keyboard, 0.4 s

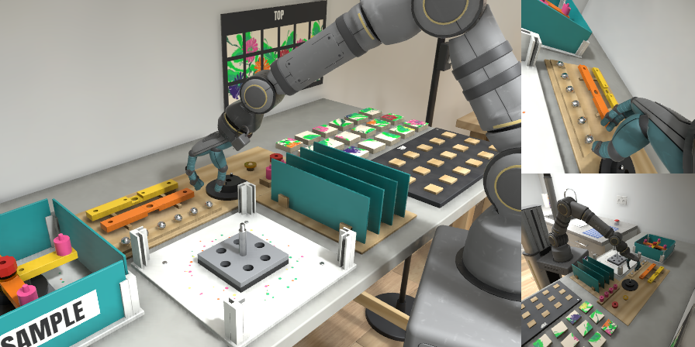R -101 423 832, 0 100 0, -93 0 35, 26, tips 13 20 104, 20 58 105, 5 59 105. Base. Camera 478, 0 43 90, 100 0 0

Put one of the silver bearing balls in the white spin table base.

> w1
